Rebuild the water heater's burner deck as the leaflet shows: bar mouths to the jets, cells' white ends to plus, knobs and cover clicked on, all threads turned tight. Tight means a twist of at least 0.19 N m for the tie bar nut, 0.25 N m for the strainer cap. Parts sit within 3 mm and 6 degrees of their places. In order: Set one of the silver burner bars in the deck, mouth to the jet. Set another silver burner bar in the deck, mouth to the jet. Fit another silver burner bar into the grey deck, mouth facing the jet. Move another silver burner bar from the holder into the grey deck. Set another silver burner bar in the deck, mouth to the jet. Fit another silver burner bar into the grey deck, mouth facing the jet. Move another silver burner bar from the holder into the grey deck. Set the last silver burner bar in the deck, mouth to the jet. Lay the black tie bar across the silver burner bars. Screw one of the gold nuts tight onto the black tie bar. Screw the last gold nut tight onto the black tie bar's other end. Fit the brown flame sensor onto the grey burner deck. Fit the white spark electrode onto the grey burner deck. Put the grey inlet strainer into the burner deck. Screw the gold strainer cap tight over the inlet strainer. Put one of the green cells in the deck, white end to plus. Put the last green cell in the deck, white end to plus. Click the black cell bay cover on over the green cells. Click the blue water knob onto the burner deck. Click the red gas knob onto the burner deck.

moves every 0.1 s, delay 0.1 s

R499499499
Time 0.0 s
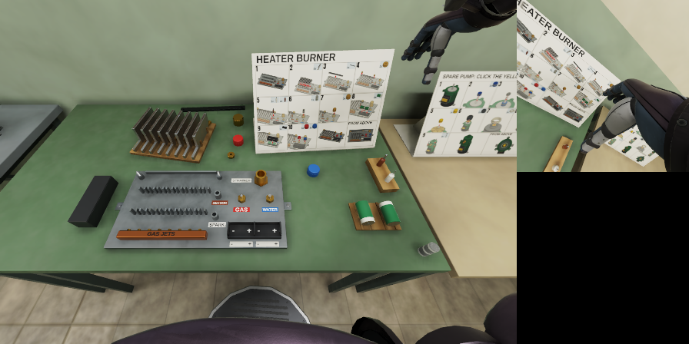C554 R583553356500600500507500600081t513490603i518589604m503590605r489590602l476588586e603526271

hold
Ri501500500r500491501l500498501
Rm501500500r500464495l502480506
Ri502500500m502500500r502446473l505455497
Rr502455456l506448474
Rl504465460
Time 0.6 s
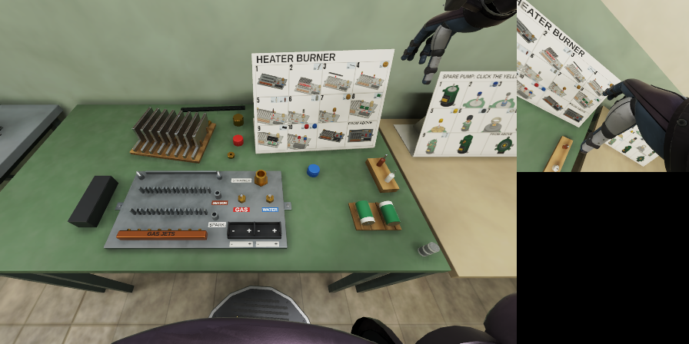C554 R583553356500600500507500600081t513490603i519589604m505590605r490545589l479556590e603526271

hold
Rl500499486
Rr500500498l501500498
R498498499r500500498l500500498
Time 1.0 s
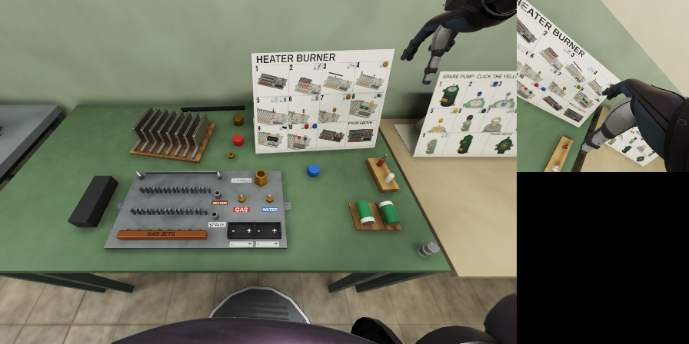C554 R583553356500600500507500600081t513489603i520589604m505590605r491533559l482532552e603526271

R498495499l501500498e500496500
R499490499r500500498e500491500
R499485500r500500498l500500499e501485500
R499480499e501481500
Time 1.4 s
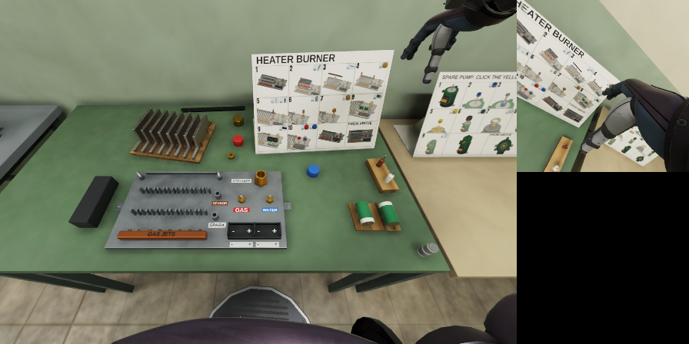C554 R583552355500600500507500600081t513489603i520589604m505590605r491533557l483532551e603525271

R499476499e500477500
R499471499e499476500
R498472499e499476500
R498474499e500477500
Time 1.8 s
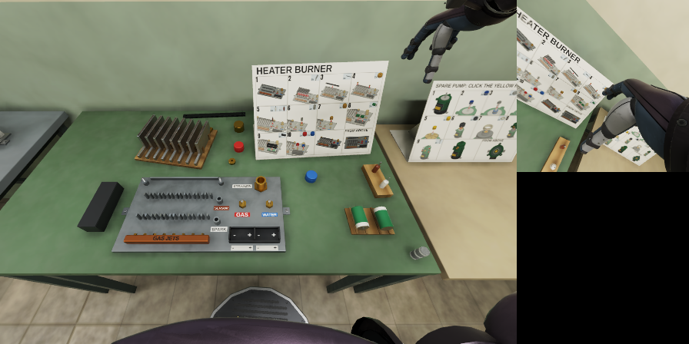C554 R583551356500600500507500600081t513489603i520589604m505590605r491533556l482532550e602524271

R499477499e501477500
R499475500e500476500
R499476500e500477500
R498476499e500477500
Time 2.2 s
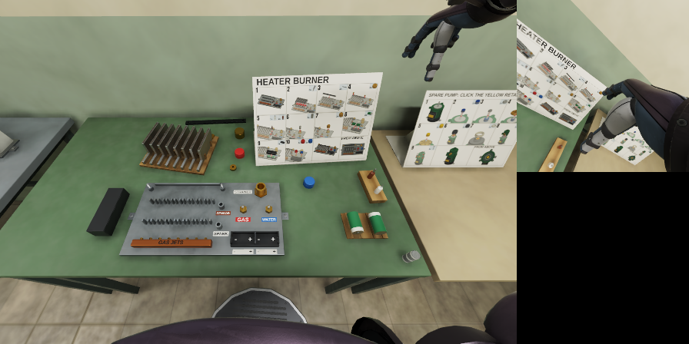C554 R583551356500600500507500600081t513489603i520589604m505590605r491533556l482532550e602524271

R498477499e501478499
R499476499e501477499
R499476499e501477499
R499475499e501476499
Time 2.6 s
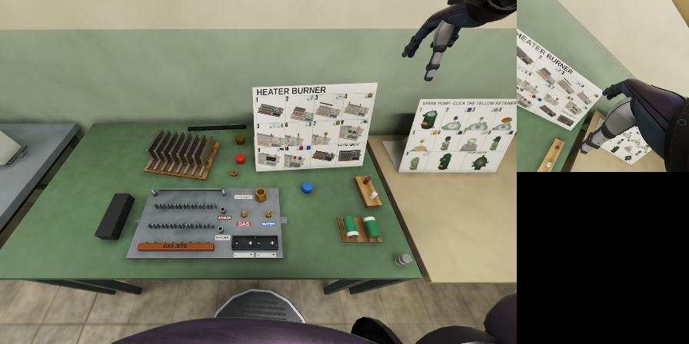C554 R583551356500600500507500600081t513489603i520589604m505590605r491533556l482532550e602524271

R498474499e500475499
R499476499e500477500
R499477499e500479500
R499478499e501480500
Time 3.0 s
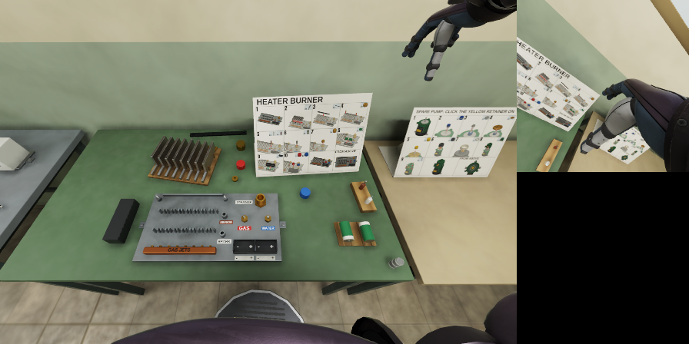C554 R583551356500600500507500600081t513489603i520589604m505590605r491533556l482532550e602524271

R498477499e501478500
R498476499e501476499
R498474499e500475499
R499475499e500476500
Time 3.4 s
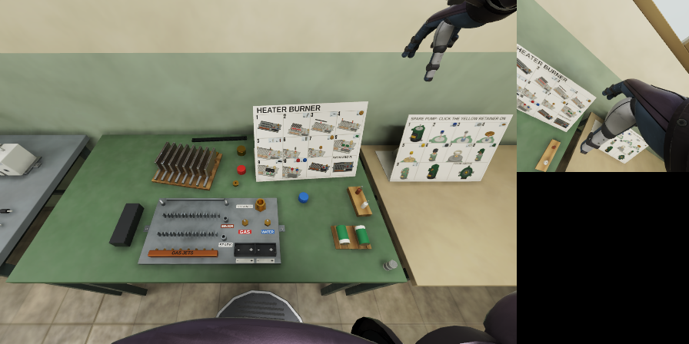C554 R583551355500600500507500600081t513489603i520589604m505590605r491533556l482532550e602524271

R499477499e501478500
R499475499e501476500
R498474499e500475500
R498475499e500476500
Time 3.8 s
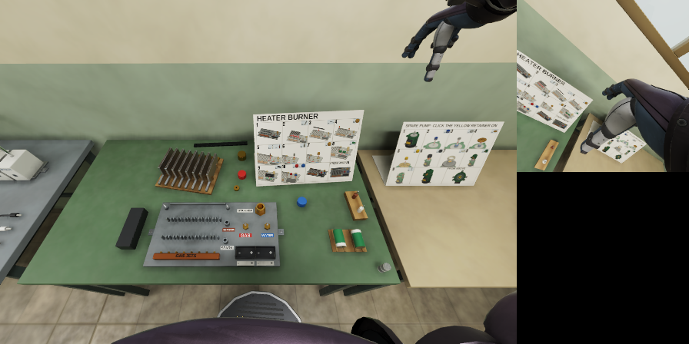C554 R583551355500600500507500600081t513489603i520589604m505590605r491533556l482532550e602525271

R498478499e501478500
R499480499e502478499
R499484499e502481499
R499490499e501488499
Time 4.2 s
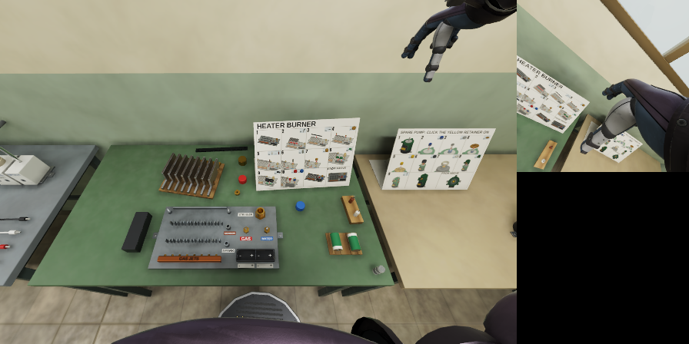C554 R583552356500600500507500600081t513489603i520589604m505590605r491533556l482532550e603525271

hold
hold
hold
hold
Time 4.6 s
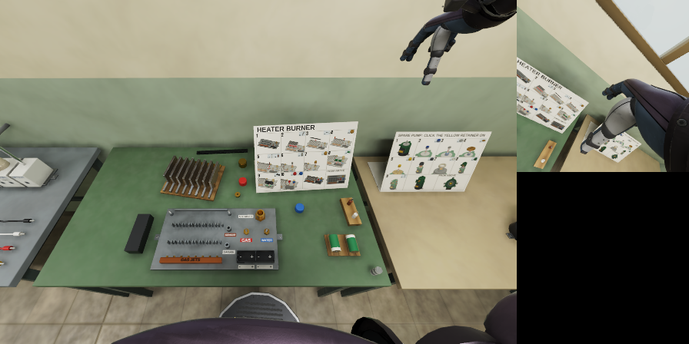C554 R583553356500600500507500600081t513489603i520589604m505590605r491533556l482532550e603526271

R498498499
B502502505
B506506515
B510510526
B514514537
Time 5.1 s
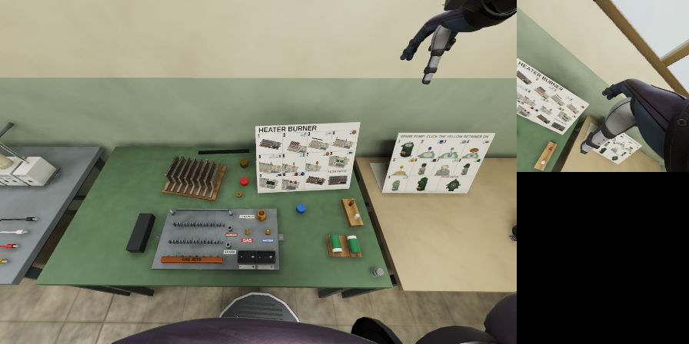C554 R582552356499600500507500600081t513489603i520589604m505590605r491533556l482532550e600526274

B518518547
B521522556
B523525563
B526528571
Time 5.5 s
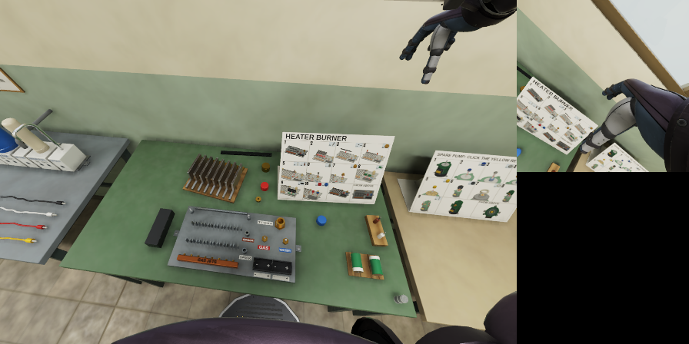C554 R582552356500600500507500600081t513489603i520589604m505590605r491533556l482532550e599526275

B527530576
B529532580
B529533582
B530533584
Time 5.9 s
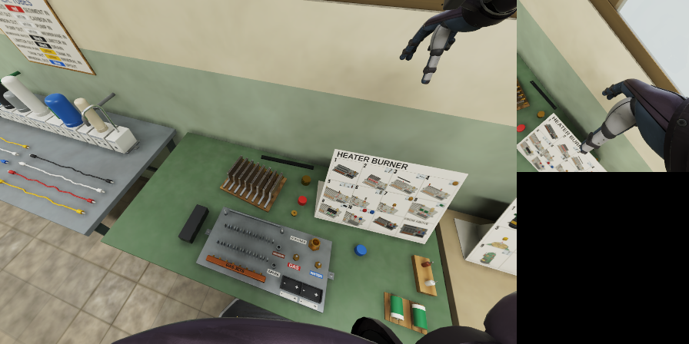C554 R582553356500600500507500600081t513489603i520589604m505590605r491533556l482532550e599526276

B530533583
B529532579
B528531576
B526528572
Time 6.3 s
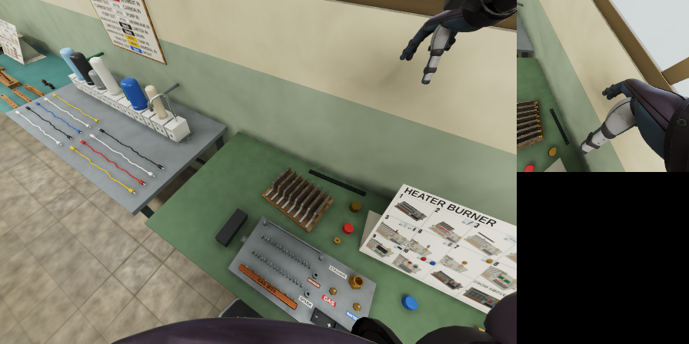C554 R582553355500600500507500600081t513489603i520589604m505590605r491533556l482532550e600526274

B524525566
B521522557
B518519549
B515515539
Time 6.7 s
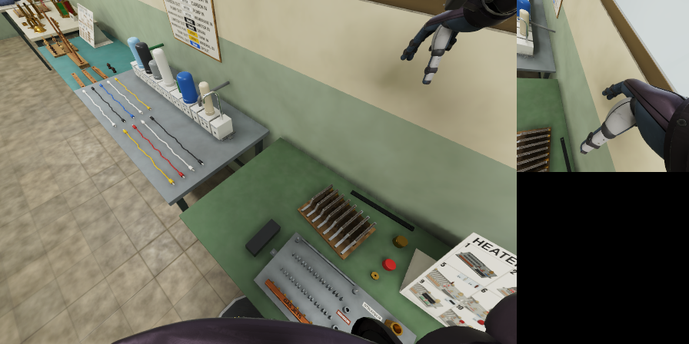C554 R583553355500600500507500600081t513489603i520589604m505590605r491533556l482532550e601526272

B511511529
B507507517
B503503507
hold
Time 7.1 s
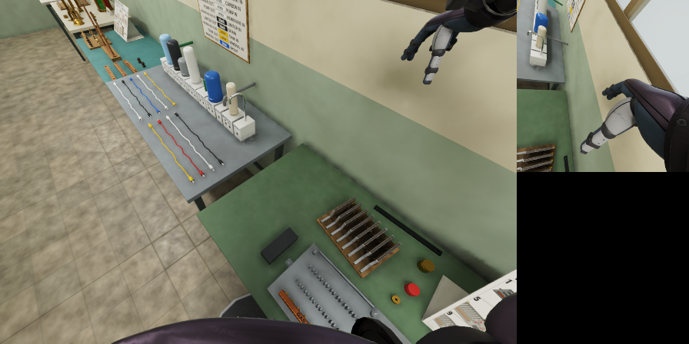C554 R583552355500600500507500600081t513489603i520589604m505590605r491533556l482532550e603526270

hold
hold
hold
R497500500t500501500i500499500m500499500
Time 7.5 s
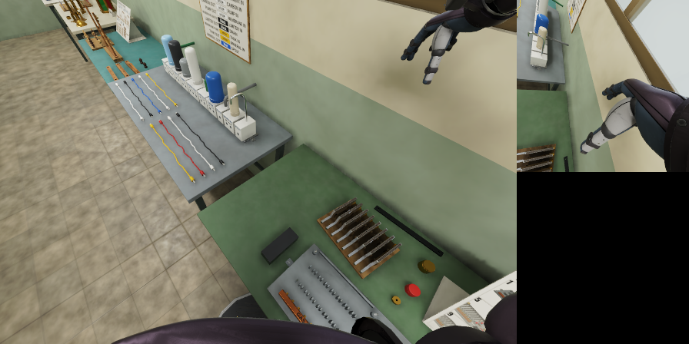C554 R583552356500600500507500600081t513489603i520589604m505590605r491533556l482532550e602526271

R500504499499502503500t500512501i500485501m500488500
R505510498499506508500
R510521497497511516500t500515501i500487500m500488500
R514531496496516522500t500512500i500489500m500488500
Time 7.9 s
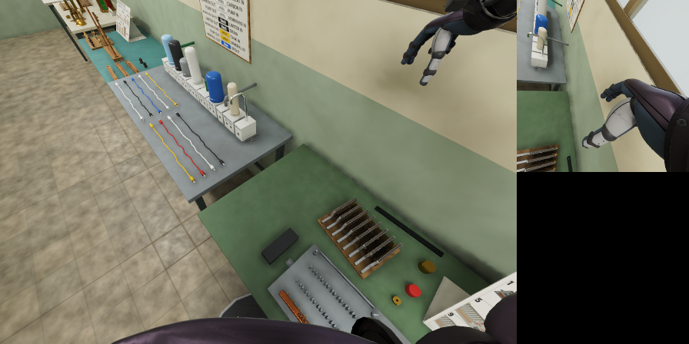C554 R584555355493600499511502599065t513500604i520575605m505579605r491533556l482532550e604529270

R517542495494521528500t500513500i500488500m500488500
R518549494493524532500t500513500i500488500m500488500
R517554492492525533500t500512500i500488500m500488500
R515556490492526533500t500510500i500490500m500488500
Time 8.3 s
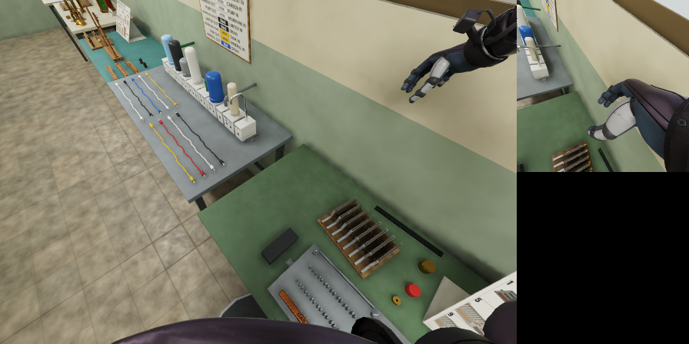C554 R589571354456590498534519592037t513514605i520562605m505566605r491533556l482532550e609539265

R513558488491526532500t500509500i500495500m500492500
R511560486491527532500t500503500i500496500m500494500e509525484
R508562485490527531500t500503500
R505564484490529531500t500503499i500496499m500497499r500501499
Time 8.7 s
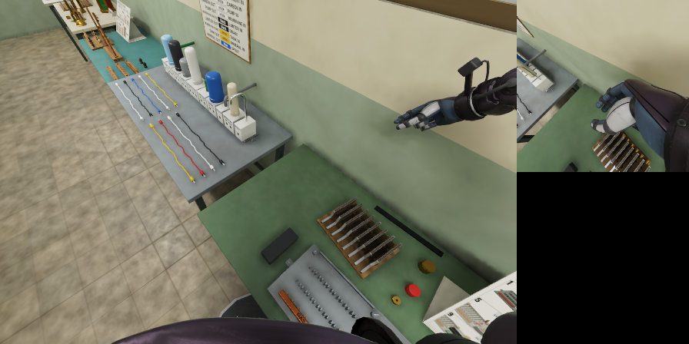C554 R593593350424564510549547573019t513523605i520555605m505555606r491533556l482532550e612549260

R502564483490529530500t500502500i500499500m500499500
R500563482491530528500
R497560482491531527500
R494558483490532525500i500501500
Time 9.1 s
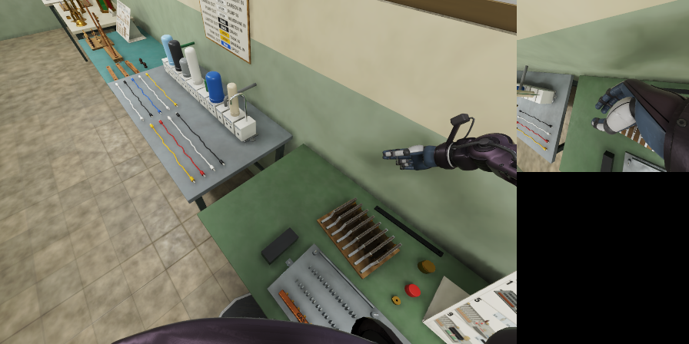C554 R594617345413534536548575546016t513525605i520553605m505554605r491534555l482532550e614559255

R492555484489533525500
R490551486489534524500
R489547488489534523500
R489542490489534522500
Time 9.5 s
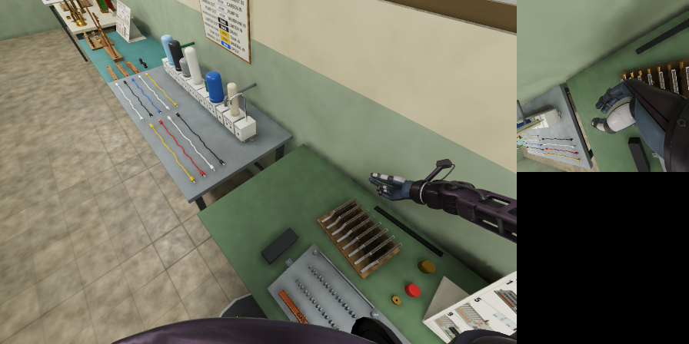C554 R592637340429514569534593516016t513525605i520554605m505554606r491534555l482532550e613568253

R489537493488535522500
R489532495488535523500
R490528498489534523500
R491525499489534523500
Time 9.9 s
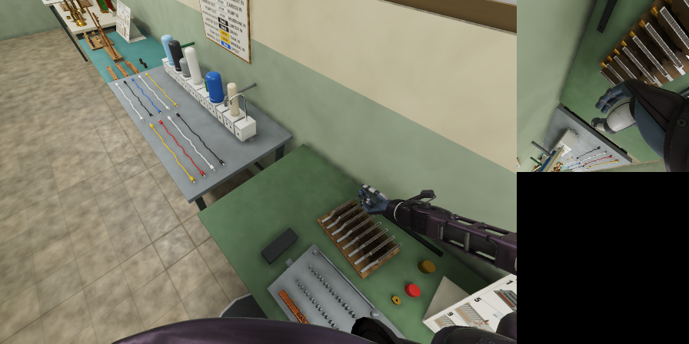C554 R589651339463510592505599492016t513525605i520554605m505554606r491534555l482532550e610577253

R493521501489533523500
R494518502489534525500e491520501
R495515503490533525500e491519501
R495514503490533525500e491517502
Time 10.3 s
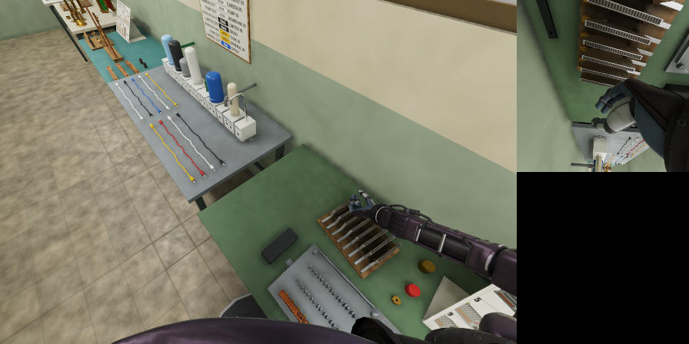C554 R588659339502518598468593484016t513525605i520554605m505554606r491534555l482532550e607585253

R496511504491533525500e492514504
R496510504491533526500
R496509504492533526500
R497509504492532526500
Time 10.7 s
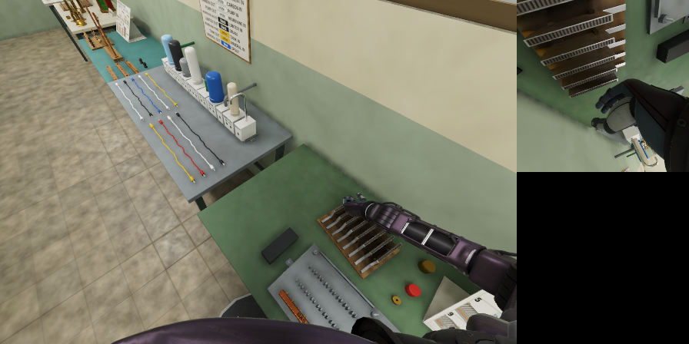C554 R588664340534536587434575495016t513525605i520554605m505554606r491534555l482532550e604590255

R497509504492532526500
R497507505492532527500
R497507504492532527500
R497507503493532527500
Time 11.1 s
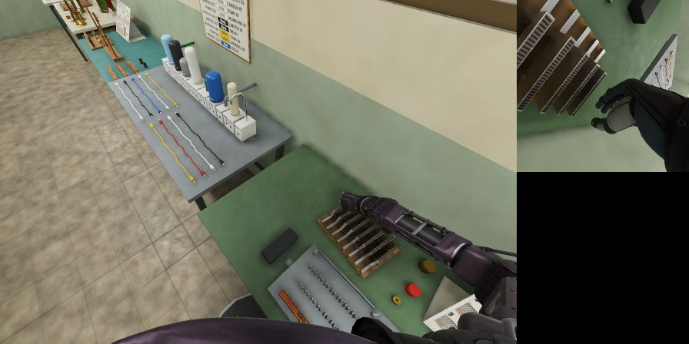C554 R588668341550559563415548522016t513525605i520554605m505554606r491534555l482532550e600593257

R498506503493532527500
R497506503493532528500
R497506502493531527500
R496506502493531526500
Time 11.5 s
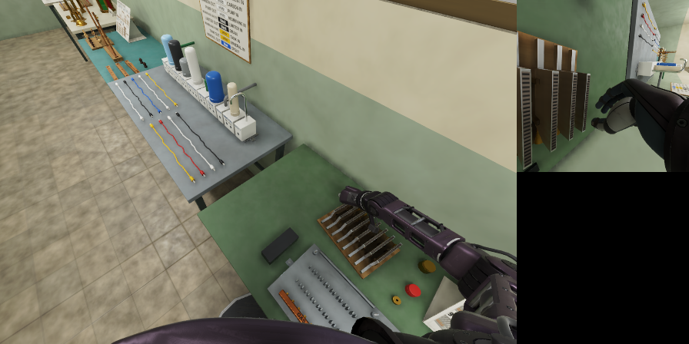C554 R587672342545582536419520555016t513525605i520554605m505554606r491534555l482532550e598596259

R497505501493529524500
R497505501494525522500
R498504501495520518500
R498503501496516514500
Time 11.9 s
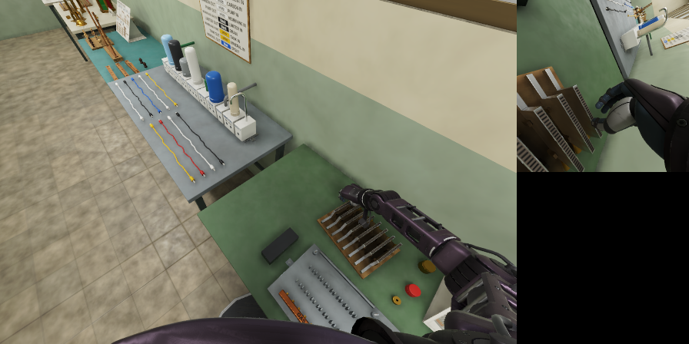C554 R586674342526596515440504580016t513525605i520554605m505554606r491534555l482532550e595599260

R498503500497511509500
R499503499499507505500
R499503499
R499501500500501501500
